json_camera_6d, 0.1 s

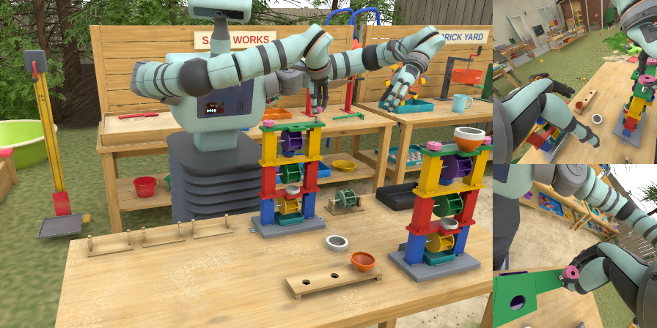R 194 -153 1043, -1 93 36, 49 -31 82, 21, tips 13 22 104, 17 56 105, 3 56 104. L 371 -165 1009, -50 77 41, 21 -36 91, 81, tips 13 10 103, 18 -89 104, 3 -90 105. Base. Camera 594, 1 -93 -37
{"right": {"position": [0.194, -0.153, 1.043], "rotation": [-0.873, -0.183, 0.452, 0.487, -0.313, 0.815], "gripper": 0.021, "thumb": [0.013, 0.022, 0.104], "index": [0.017, 0.056, 0.105], "middle": [0.003, 0.056, 0.104]}, "left": {"position": [0.371, -0.165, 1.009], "rotation": [-0.844, -0.536, -0.018, 0.205, -0.355, 0.912], "gripper": 0.081, "thumb": [0.013, 0.010, 0.103], "index": [0.018, -0.089, 0.104], "middle": [0.003, -0.090, 0.105]}, "base": [0.000, 0.000, 0.000]}

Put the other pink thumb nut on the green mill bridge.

{"right": {"position": [0.195, -0.151, 1.045], "rotation": [-0.873, -0.203, 0.444, 0.487, -0.330, 0.808], "gripper": 0.006, "thumb": [0.016, 0.048, 0.095], "index": [0.017, 0.040, 0.099], "middle": [0.004, 0.048, 0.102]}, "left": {"position": [0.371, -0.165, 1.009], "rotation": [-0.844, -0.536, -0.019, 0.205, -0.355, 0.912], "gripper": 0.081, "thumb": [0.013, 0.010, 0.103], "index": [0.018, -0.089, 0.104], "middle": [0.003, -0.090, 0.105]}, "base": [0.000, 0.000, 0.000]}
